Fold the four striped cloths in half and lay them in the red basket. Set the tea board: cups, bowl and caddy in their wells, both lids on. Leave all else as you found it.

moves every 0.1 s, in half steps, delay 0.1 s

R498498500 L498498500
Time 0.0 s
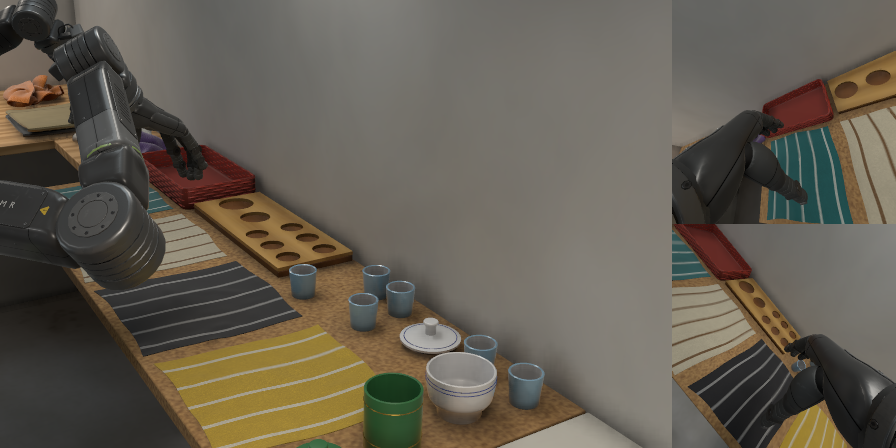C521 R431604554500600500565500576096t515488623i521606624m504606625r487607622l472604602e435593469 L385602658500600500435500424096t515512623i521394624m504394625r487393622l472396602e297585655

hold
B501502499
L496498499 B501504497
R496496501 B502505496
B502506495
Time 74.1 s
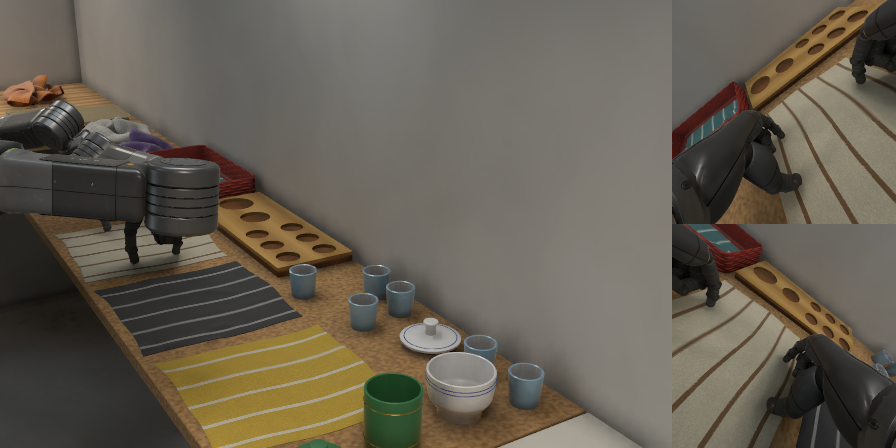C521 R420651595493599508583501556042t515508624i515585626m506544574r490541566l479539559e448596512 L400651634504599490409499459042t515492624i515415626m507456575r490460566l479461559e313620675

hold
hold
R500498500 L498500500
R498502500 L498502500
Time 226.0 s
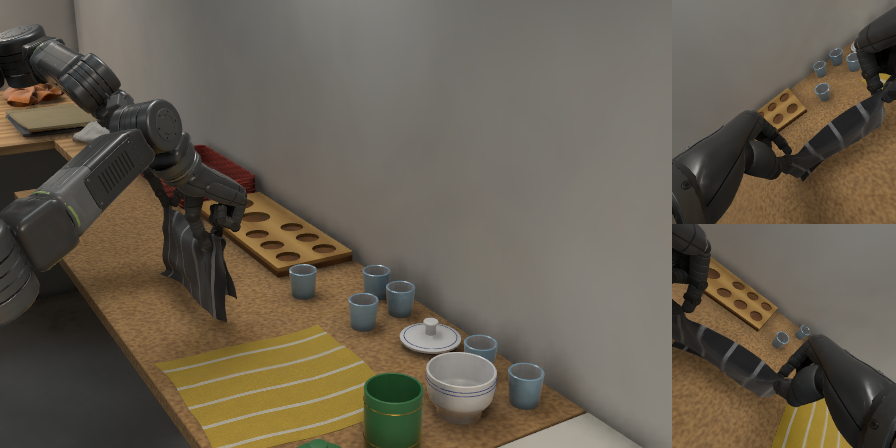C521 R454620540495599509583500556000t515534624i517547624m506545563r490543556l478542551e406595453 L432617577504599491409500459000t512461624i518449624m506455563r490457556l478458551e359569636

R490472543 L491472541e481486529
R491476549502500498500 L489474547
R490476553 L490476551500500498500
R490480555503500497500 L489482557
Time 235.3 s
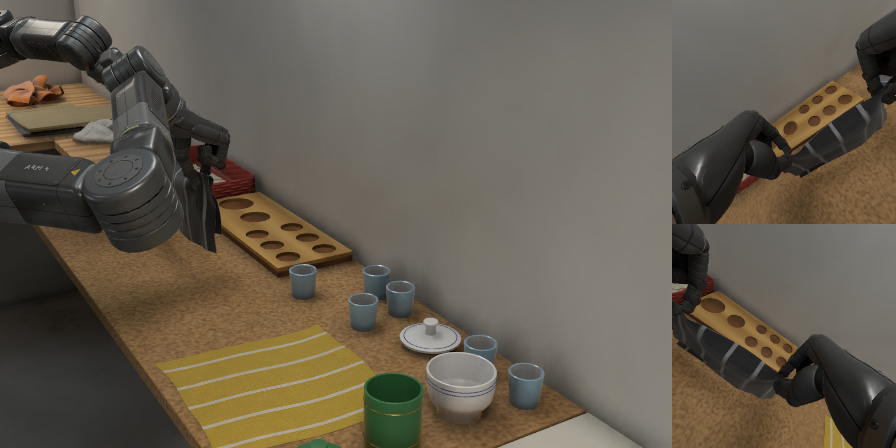C521 R444611583500599513583493556000t515534624i517547624m506545563r490543556l478542551e441586489 L423607621511599493409507459000t512461624i518449624m506455563r490457556l478458551e334568666

R473490574503500497500 L473492572
R473490574e528482586 L475490574501500496500
R473492574503500497500e522480585 L473490574501500496500
R473490574503500497500e518482582 L473490574
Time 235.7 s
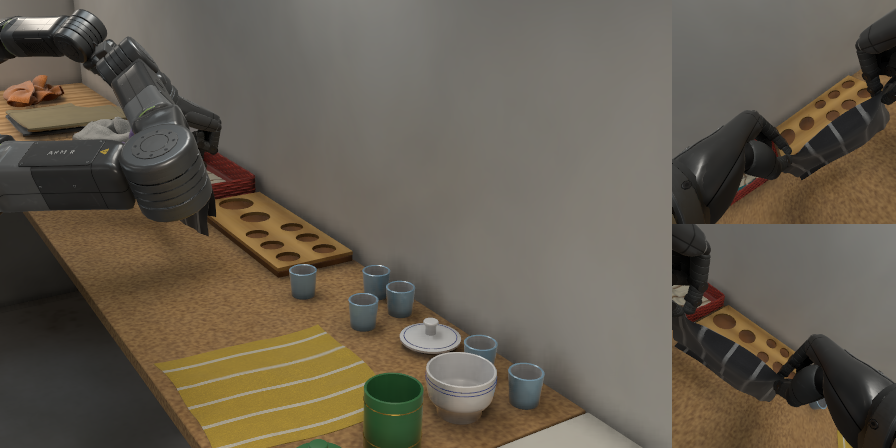C521 R440610598502599514582491556000t515534624i517547624m506545563r490543556l478542551e446583505 L418606635513599494409509459000t512461624i518449624m506455563r490457556l478458551e324571673

R473490572503500497500e514486583 L472490571503500497500
R472492571503500497500e510488584 L471492573
R471492573e505488585 L471492573501500496500
R469492573503500497500e499484586 L469492573
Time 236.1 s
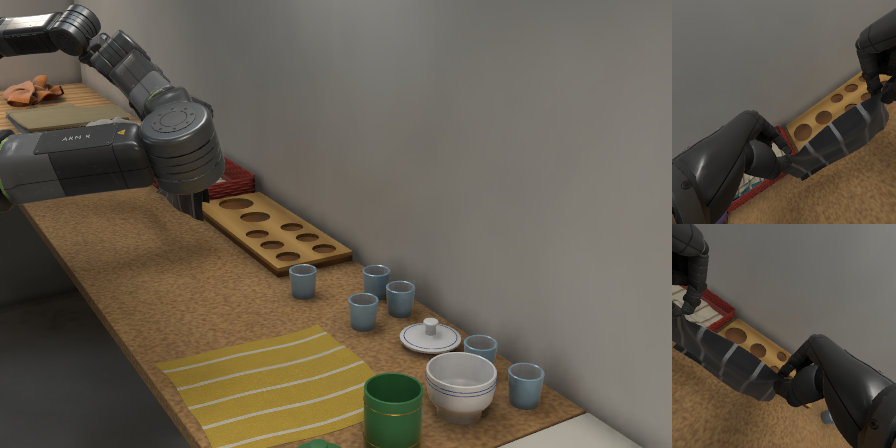C521 R434608614504599516582488556000t515534624i517547624m506545563r490543556l478542551e448580522 L412605651515599495409512459000t512461624i518449624m506455563r490457556l478458551e313573678

R467494573 L467496573500500498500
R467492573503500497500 L469494573503500497500
R469492573 L469492575
R469494573503500497500 L469492573501500496500e452510512
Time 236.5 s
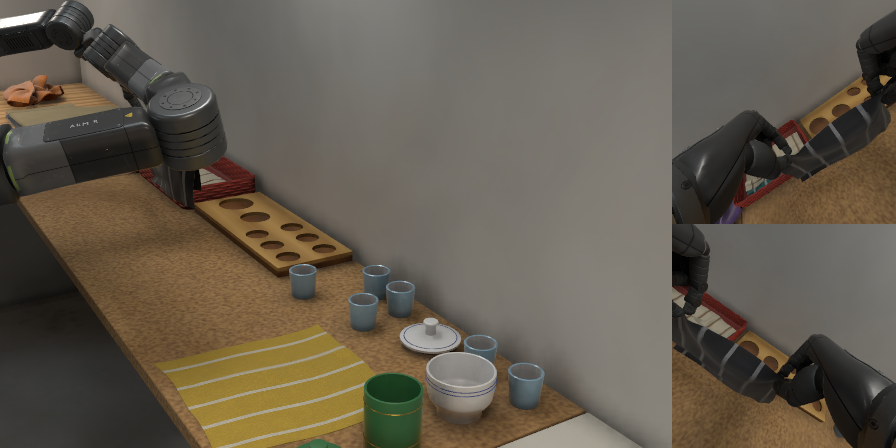C521 R429607627505598517582486555000t515534624i517547624m506545563r490543556l478542551e447577538 L407604664517599496410514460000t512461624i518449624m506455563r490457556l478458551e303576682

R472494571503500497500 L470494571501500496500e457508509
R472494571503500497500 L472494571
R473492572503500497500 L473494572503500497500
R473496572503500495500 L475496572503500497500
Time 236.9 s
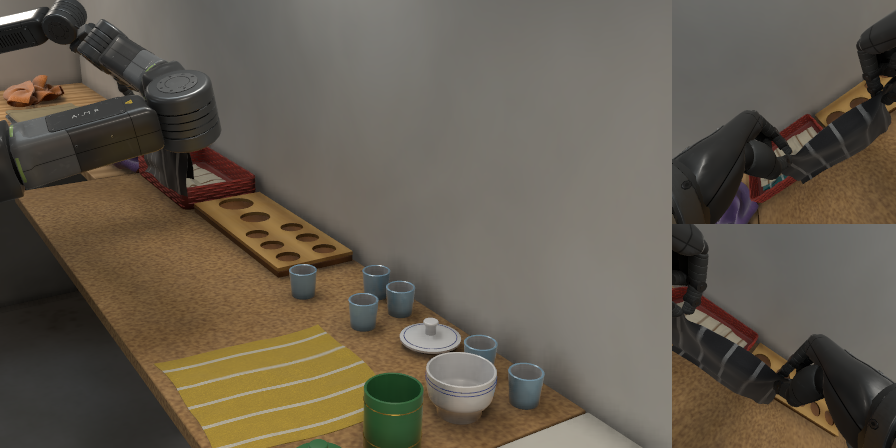C521 R423606643508598518582483555000t515534624i517547624m506545563r490543556l478542551e443576553 L401603681519598497410516460000t512461624i518449624m506455563r490457556l478458551e295578683

R475496574 L477496575503500495500
R474496578503500495500 L474494578
R473494582505500495500 L471494582501498494500
R474494580505500495500 L473494582503498495500e473512502
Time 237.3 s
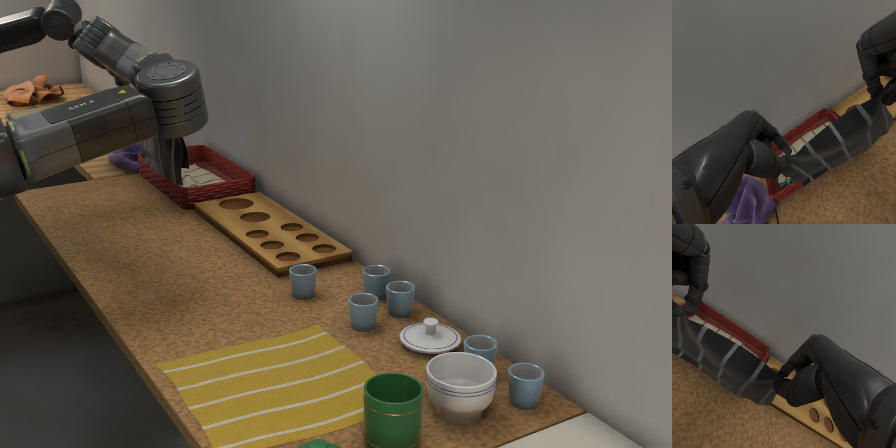C521 R418606659511597520581480555000t515534624i517547624m506545563r490543556l478542551e436574567 L397603696522597498411520459000t512461624i518449624m506455563r490457556l478458551e289581684

R478494579505500495500 L478496581504500493500e479510501
R490496574506500493500 L490496574504500493500e496508501
R503496566506500493500 L501496566504500493500
R521498554508500492500 L523498554506500491500
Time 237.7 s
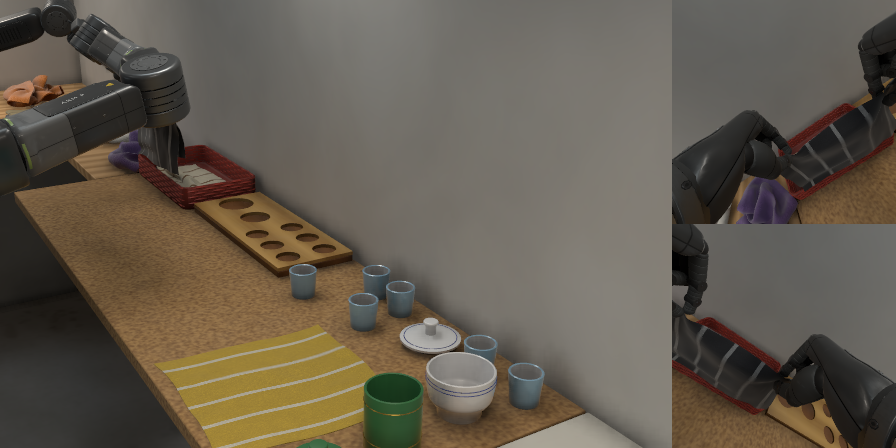C521 R417605674515596522580475554000t515534624i517547624m506545563r490543556l478542551e427574578 L395603711527596500412525460000t512461624i518449624m506455563r490457556l478458551e287583684

R539500546508500490500 L539498546507500489500
R557502538511500486500 L555500539507500485500
R566504533512500484500 L564502535508500481500
R569506530512500482500 L571508532509500479500
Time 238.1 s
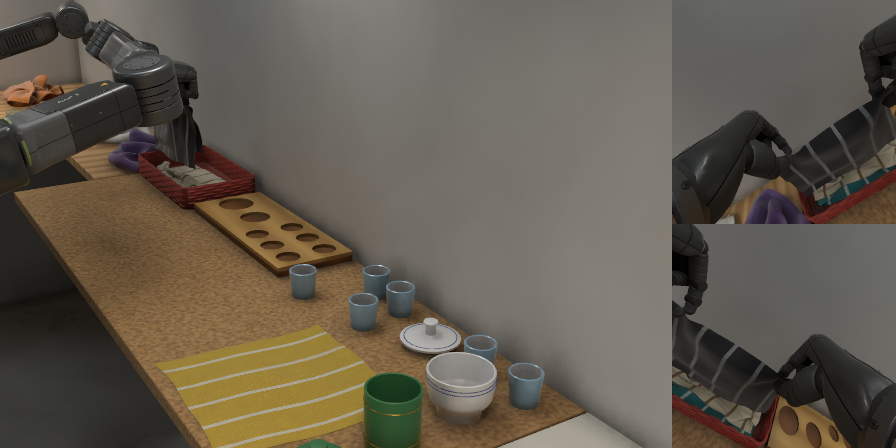C521 R427606681522594527578466553000t515534624i517547624m506545563r490543556l478542551e425576580 L404603719535594504414533462000t512461624i518449624m506455563r490457556l478458551e295586684

R571508530514500483500 L573508531509498479500e561518493
R569514530512500482500 L569514530510498482500e563518492
R567522530512500484500 L565520529510498484500e564522488
R552534524509500488500 L552534524507500487500
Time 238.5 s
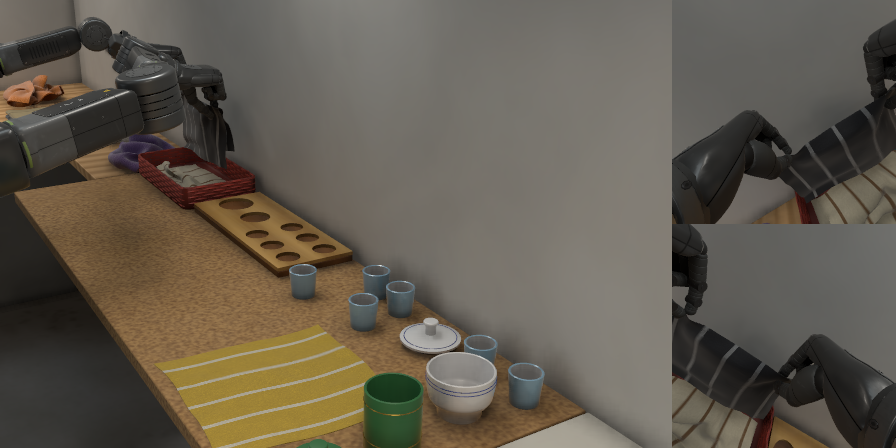C521 R441609688533588534573454550000t515534624i517547624m506545563r490543556l478542551e426580581 L419606726546588509419546463000t512461624i518449624m506455563r490457556l478458551e306589683

R539546519508500494500 L539546519504500491500
R521550509 L521550509
R508542502502500498500 L508542502
R501524496 L499522496
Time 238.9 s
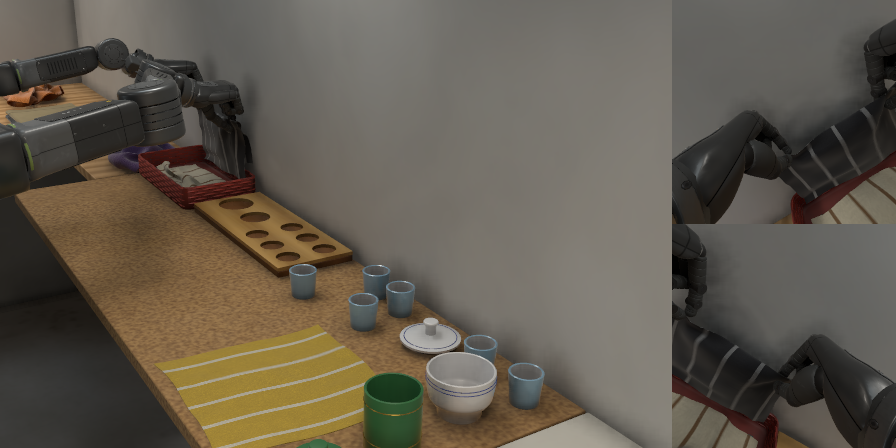C521 R446618691535586537572450548000t515534624i517547624m506545563r490543556l478542551e425585583 L424615729549586510421549464000t512461624i518449624m506455563r490457556l478458551e312596681

L497506495
hold
hold
L501498496
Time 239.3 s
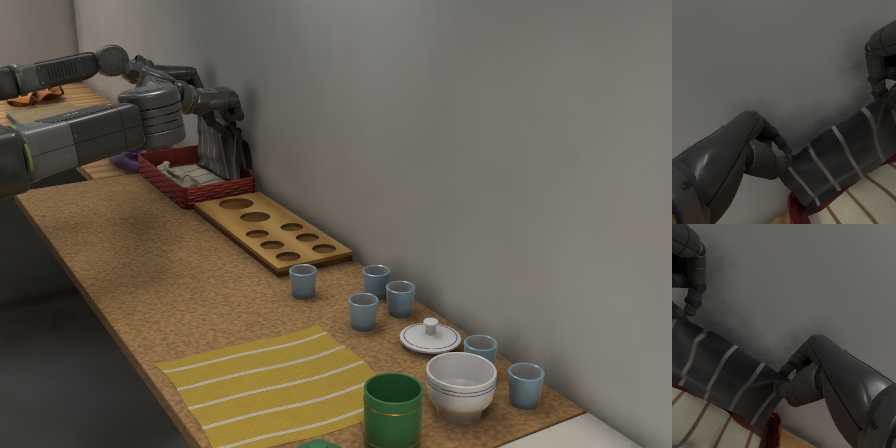C521 R446620691536586537572450548000t515534624i517547624m506545563r490543556l478542551e425586583 L424616729549586510421550464000t512461624i518449624m506455563r490457556l478458551e311596681

hold
hold
R499496494
hold
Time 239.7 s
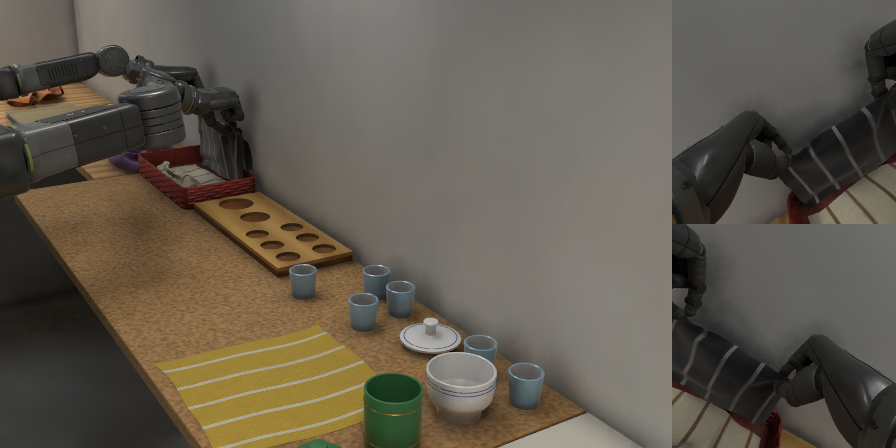C521 R446620691535586537572450548000t515534624i517547624m506545563r490543556l478542551e426586582 L424617729549586510421550464000t512461624i518449624m506455563r490457556l478458551e312596681

hold
hold
R501498496
hold
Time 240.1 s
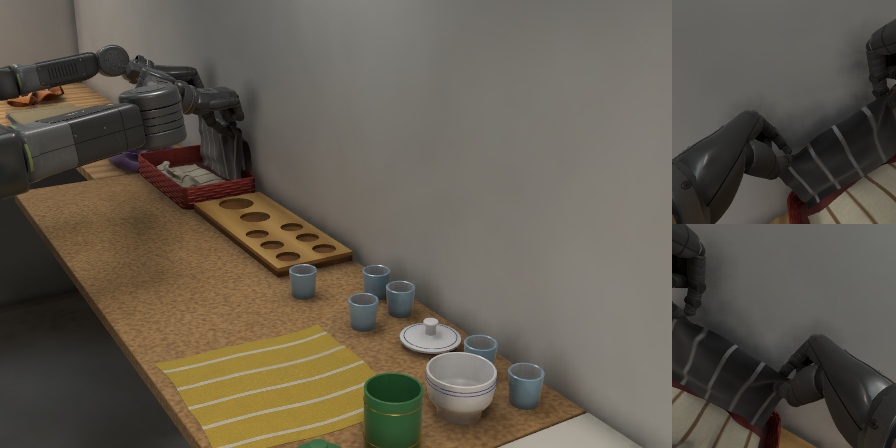C521 R446620691535586537572450548000t515534624i517547624m506545563r490543556l478542551e426586582 L424617729549586510421550464000t512461624i518449624m506455563r490457556l478458551e312596681

hold
hold
hold
hold
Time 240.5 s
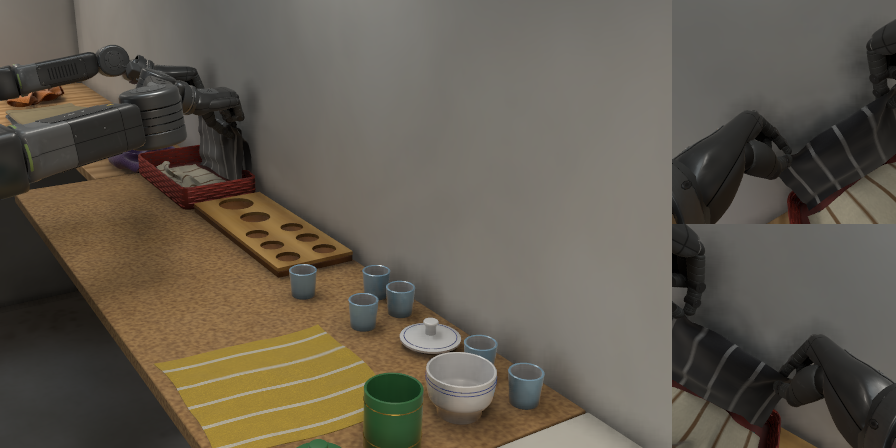C521 R446620691535586537572450548000t515534624i517547624m506545563r490543556l478542551e426586582 L424617729549586510421550464000t512461624i518449624m506455563r490457556l478458551e312596681

hold
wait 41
R499504496 L499504496
R497512495 L497512493
R495524493498498502500 L494522492
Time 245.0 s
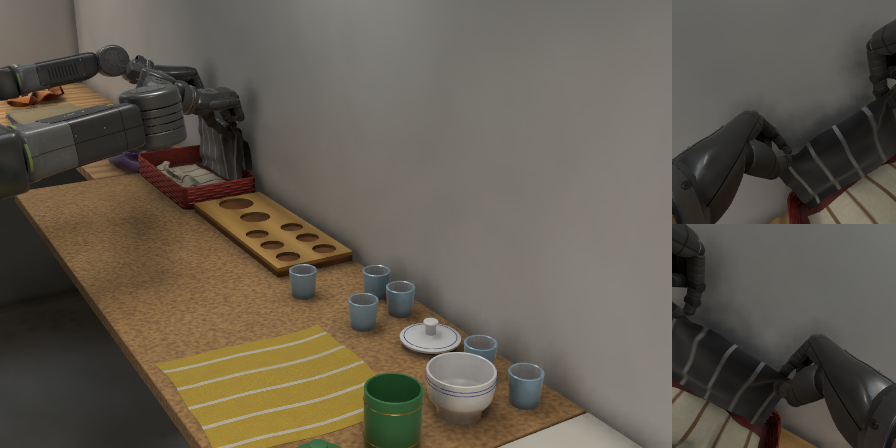C521 R446621691535586537572450548000t515534624i517547624m506545563r490543556l478542551e426587582 L424618729549586510421550464000t512461624i518449624m506455563r490457556l478458551e311597681

R492530492497498503500 L492528490500500502500
R490532490495500505500 L489530487499500504500
R486532489495500505500 L485528484499500506500
R482528488494500507500 L479526485498500508500
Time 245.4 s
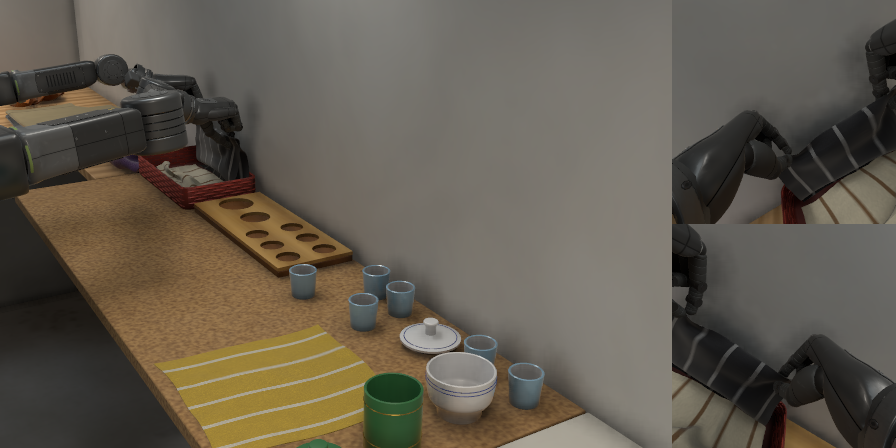C521 R444627689533588534573453550000t515534624i517547624m506545563r490543556l478542551e426589582 L422624727548587510420548464000t512461624i518449624m506455563r490457556l478458551e308599682

R480526487494500509500 L477526485495500511500
R480522487493500511500 L475524484493500513500e487494503
R479522485493500513500 L475522482493500513500
R479520485493500513500 L475518482495500513500
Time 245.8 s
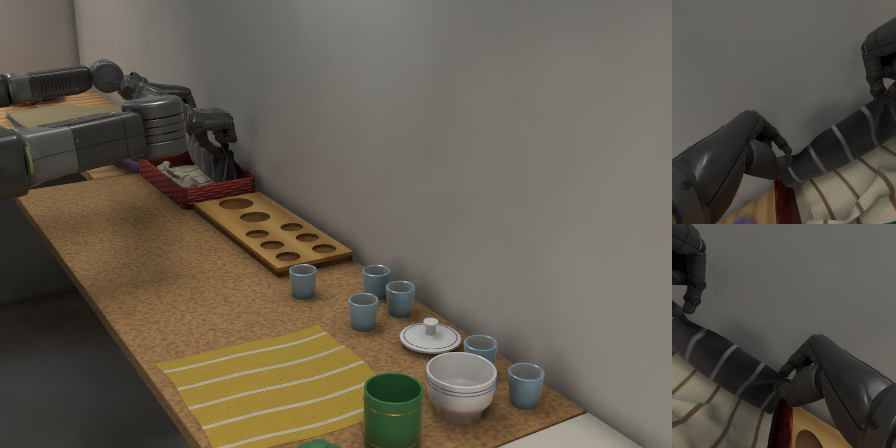C521 R441632687528591531575459552000t515534624i517547624m506545563r490543556l478542551e427591582 L418629725542591507417541462000t512461624i518449624m506455563r490457556l478458551e305599683

R479520485493500513500 L475518482495500513500
R479518485491500512500 L475516484495500513500
R479516485491500512500 L473518482495500513500
R476514486491500512500 L473516482495500515500
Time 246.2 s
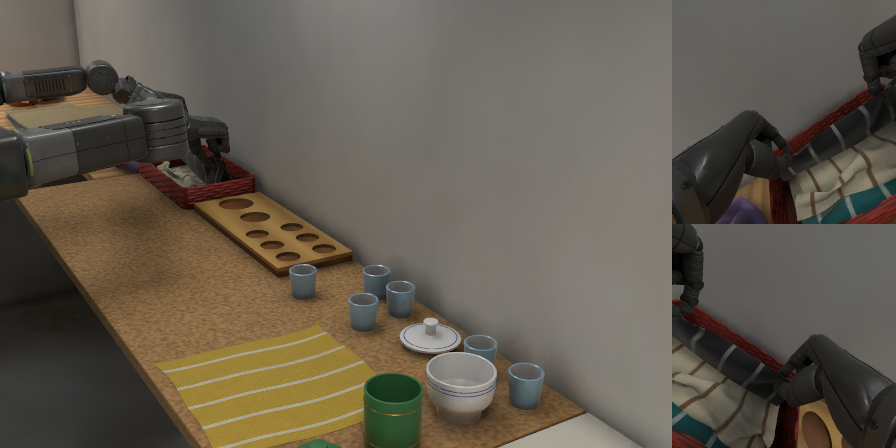C521 R435637684519595525579470554000t515534624i517547624m506545563r490543556l478542551e427592581 L412634722533594503413531461000t512461624i518449624m506455563r490457556l478458551e302598683

R477514485493500511500 L471516481493500515500
R477514485493500511500 L473514482493502515500
R477514483493500511500 L473516482493502515500
R477512485492500510500 L473514482495500515500
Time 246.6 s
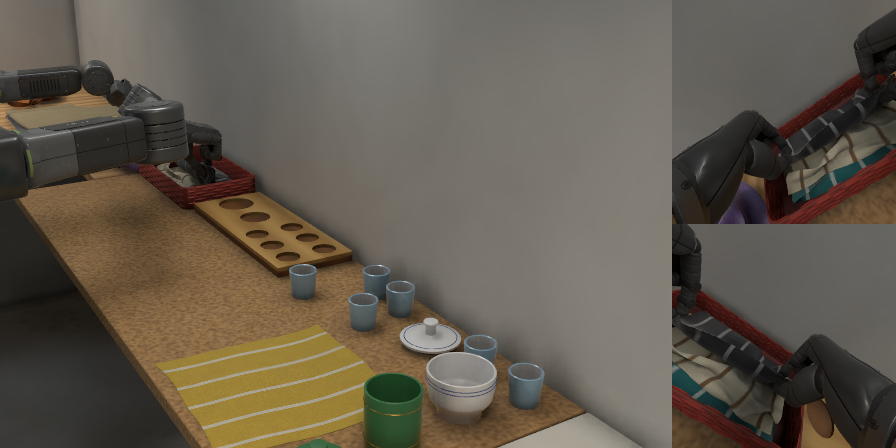C521 R431640682513597521580477555000t515534624i517547624m506545563r490543556l478542551e427592581 L407637719524597499411522460000t512461624i518449624m506455563r490457556l478458551e299598684

R477512485492500510500 L471514481495500515500
R480508487494500509500 L477510485495500513500
R484506490496500507500 L482508488496500509500
R492502492
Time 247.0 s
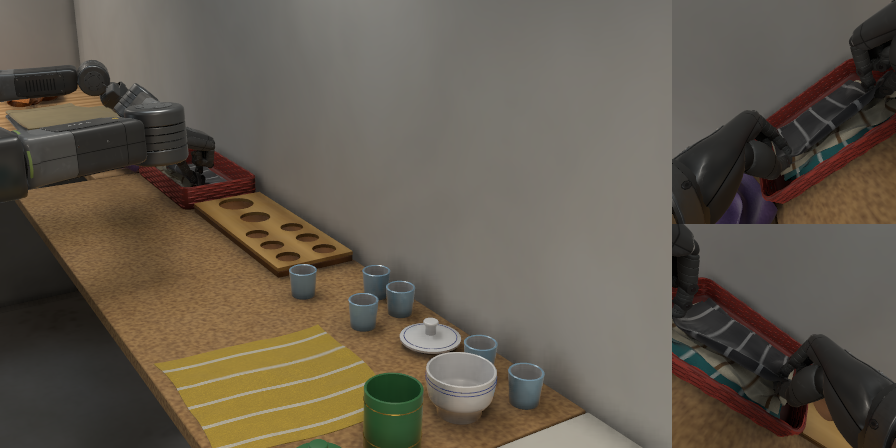C521 R427643680507598517582485556000t515534624i517547624m506545563r490543556l478542551e427593581 L402640716515599496409512460000t512461624i518449624m506455563r490457556l478458551e297597684

hold
hold
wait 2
L499496496
L502496492
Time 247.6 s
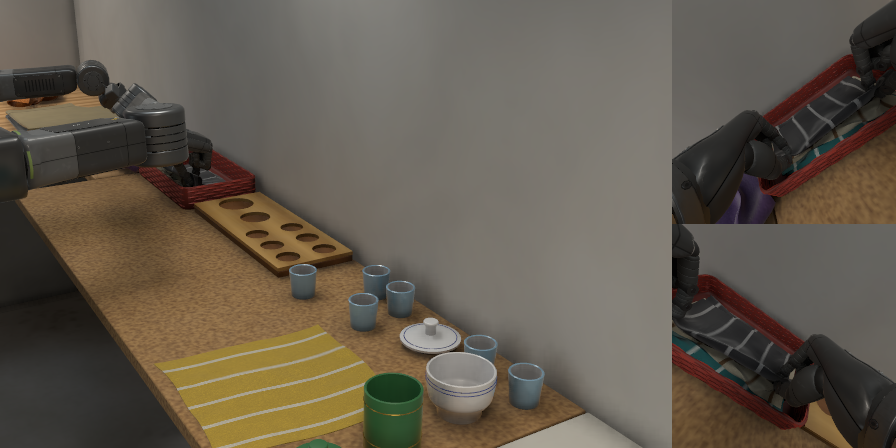C521 R426643679505599516582486556000t515534624i517547624m506545563r490543556l478542551e427593581 L401641715514599495409511459000t512461624i518449624m506455563r490457556l478458551e297597684

hold
hold
hold
R498494498499500504500 L500494498499500504500
R497492495496500509500t502512497i502490496m500500502r500499502l500500501 L500490498496500509500t504489496i501509496m500500502r500501502l500501501
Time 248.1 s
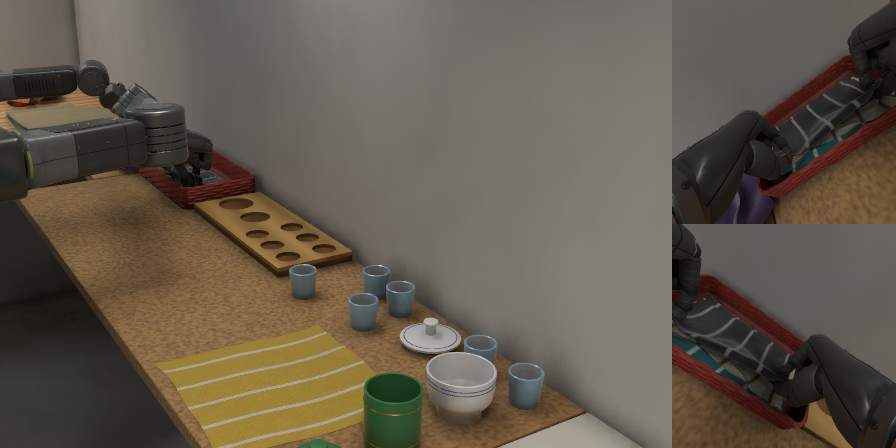C521 R426643679505599516582487556000t515534624i517547624m506545563r490543556l478542551e427593581 L401640715514599495409510459000t512461624i518449624m506455563r490457556l478458551e298597684

R493486494493500513500t501503499i499504500m500499507r500499504l501499503 L500486498495500511500t503500499i499497499m500501507r500503503l501502503
R492486492491500512500t500497500i497517502m500500508r500498508l501498507 L498484498495500511500t503508501i498489501m500501506r500502508l501502507
R488484491492500510500t500495500i497515500m500500506r500500505l500498505 L495484497496500509500t503509501i498488501m500501508r500501505l500501504
R488486491494500509500i498514499m500500505r500500504 L493486496496500507500l500500502
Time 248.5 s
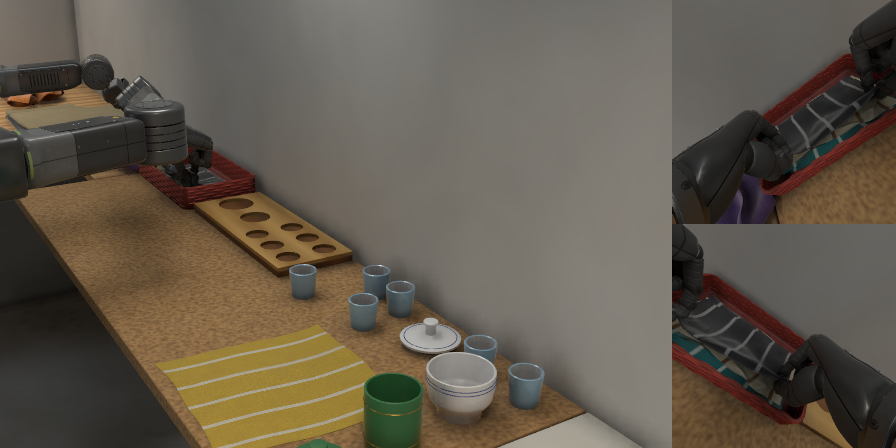C521 R425641678498599511583495556002t515534624i516556626m506544570r490541562l479540556e427592582 L401639715507599492409503459000t515465624i516442625m506456569r490460562l479461556e301594684

R486484491497500505500i499505499l500500502 L491486494r500500502l500500502
R486486491r500500502 L491486494t500501500m500500502l501501503
R486486489 L492488492r500500502l500500502e496488501
R486488489r500499501l500500501e500504500 L492490492r500500502l500500501e496490501
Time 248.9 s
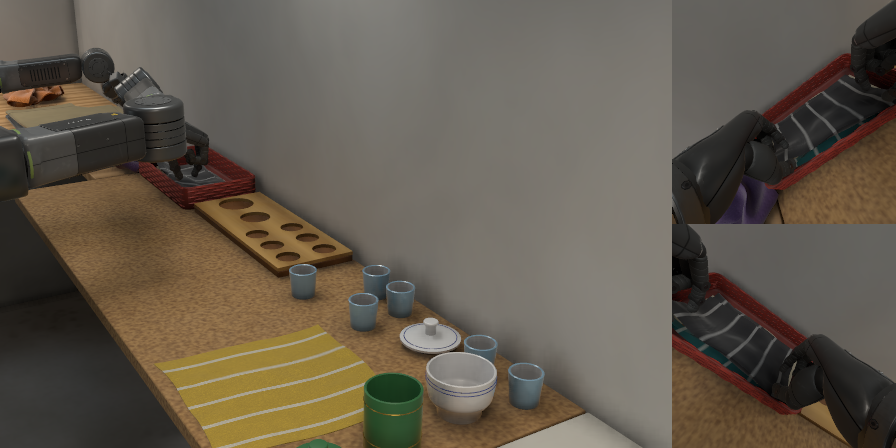C521 R421639677495599509583499556010t515529624i515564625m506544574r490541565l478539559e427590581 L399636714505599490409500459008t515470624i515436625m506457574r490460565l479461559e300593684

R486488489t500501500 L490490492
R486490489r500499501 L490492492
R488490491 L491492494
R492492492 L495494493
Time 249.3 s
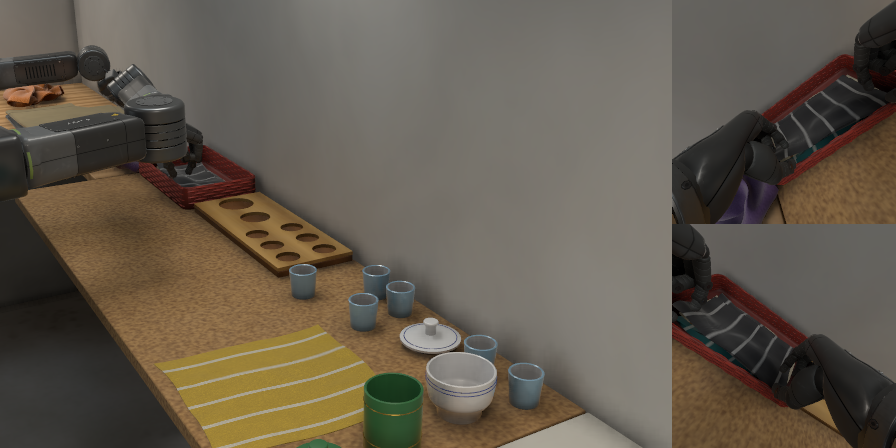C521 R419637675495599509583499556009t515530624i515564625m506544574r490540566l478539559e427590581 L397635713505599490409501459009t515470624i515436625m506457575r490460566l478461559e298592684

R495494495 L497494495
L499496496
hold
hold
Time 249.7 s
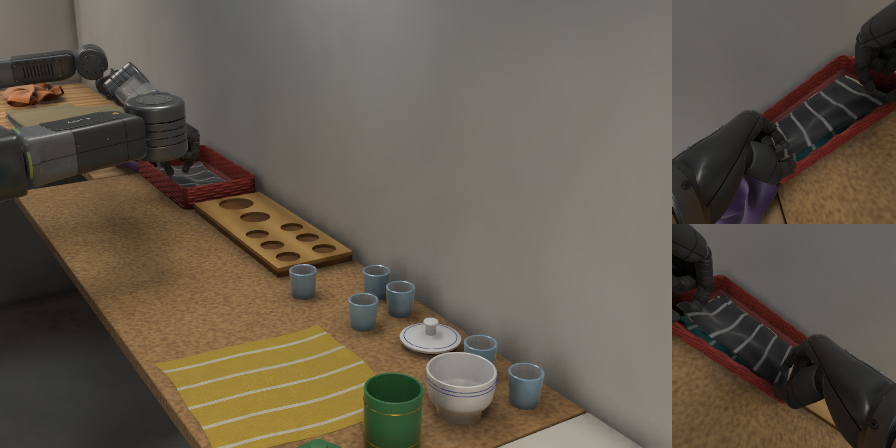C521 R418636675495599509583499556009t515530624i515564625m506544574r490540566l478539559e427590581 L397635713505599490409500459009t515470624i515436625m506457575r490460566l478461559e297592684

hold
R494490492t500496500i500504500 L493492494500500502500t500503500i500497500
R488480489500500502500t500490500i500510500 L488484491t500509500i500491500
R483466484t500488500i500511500 L483470486t500511500i500489500
R482456480t500492500 L481462483
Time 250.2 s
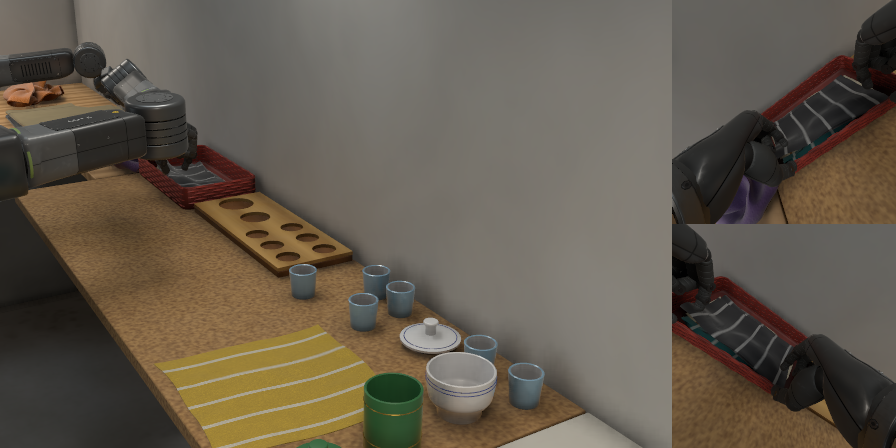C521 R416633673494599509583500556022t515522624i515572625m506544574r490540566l478539559e428588580 L395633712504599490409500459020t515478624i516428625m506457575r490460566l478461559e296591684

R486450478 L486454480
R492448480 L492452480
R500456482 L500456482
R504466484 L504466484
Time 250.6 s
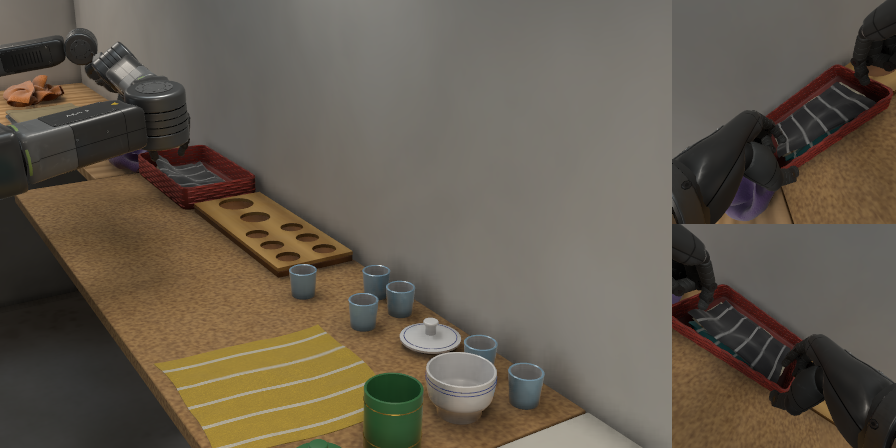C521 R415623670494599509583500556027t515518624i515575625m506544574r490540566l478539559e429583579 L393623708504599490409500459026t515481624i515425625m506457575r490460566l478461559e293587684

R504480491 L502478490
hold
hold
R498498498 L500498498
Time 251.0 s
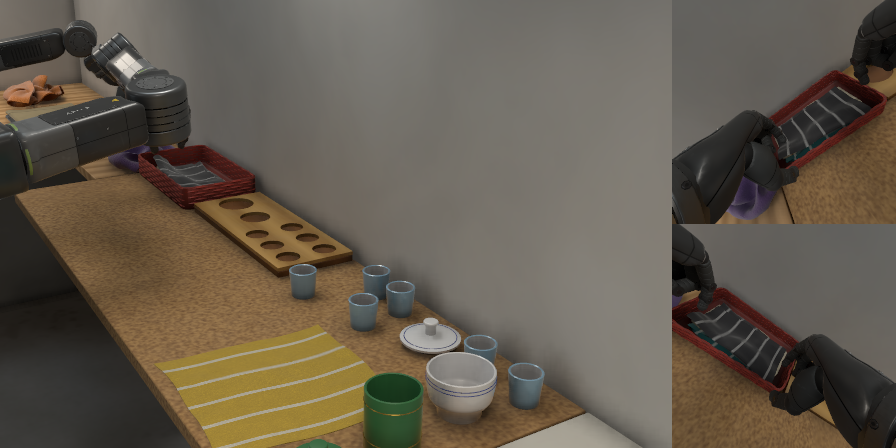C521 R415622669494599509583500556027t515518624i515575625m506544574r490540566l478539559e429582578 L393622708504599490409500459026t515481624i515425625m506457575r490460566l478461559e294586684

hold
B499497500
B497489500
B494478500
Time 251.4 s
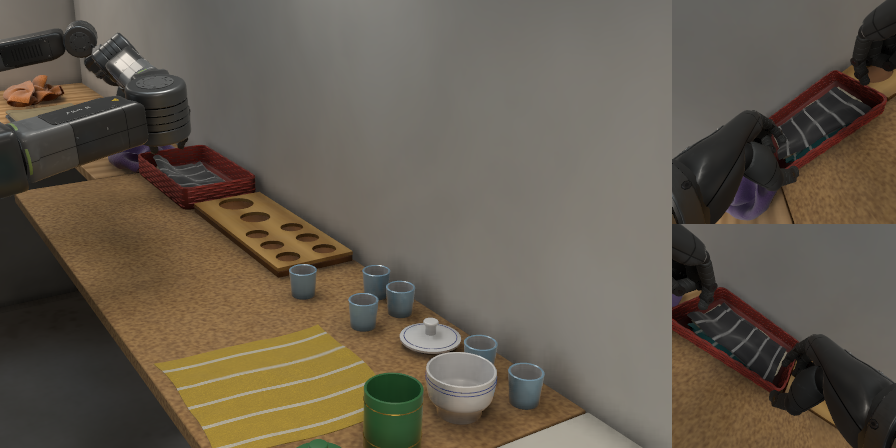C521 R415622668494599508583500556027t515518624i515575625m506544574r490540566l478539559e430582576 L394622707504599490409500459026t515481624i515425625m506457575r490460566l478461559e295586683

B490466500
B487456500
B484446500
B482440501
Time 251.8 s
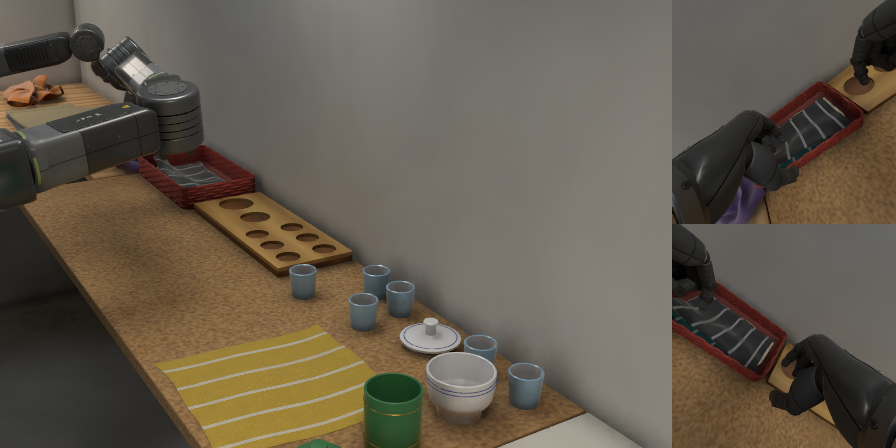C521 R425622652494599509583500556027t515518624i515575625m506544574r490540566l478539559e439582560 L403622691504599490409500459026t515481624i515425625m506457575r490460566l478461559e304586667

B482437501
B482436500
B482437500
B482441500
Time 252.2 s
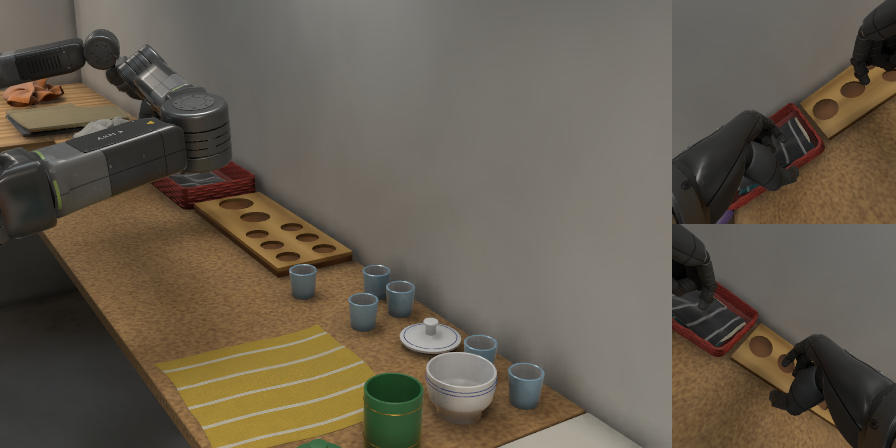C521 R438622628494599509583500556027t515518624i515575625m506544574r490540566l478539559e453582537 L417622667504599490409500459026t515481624i515425625m506457575r490460566l478461559e317586643

B484446500
B487454500
B490464501
B493475500
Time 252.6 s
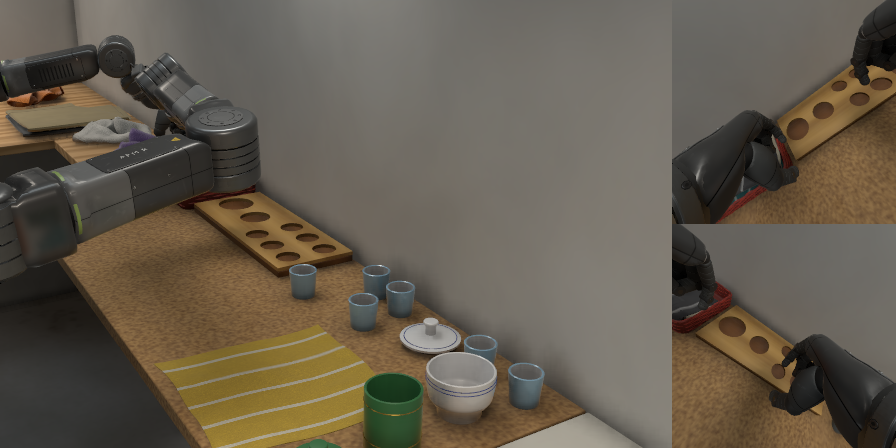C521 R449622608494599509583500556027t515518624i515575625m506544574r490540566l478539559e463582519 L428622647504599491409500459026t515481624i515425625m506457575r490460566l478461559e327586625

L495500503500500500500 B496487500
hold
hold
hold
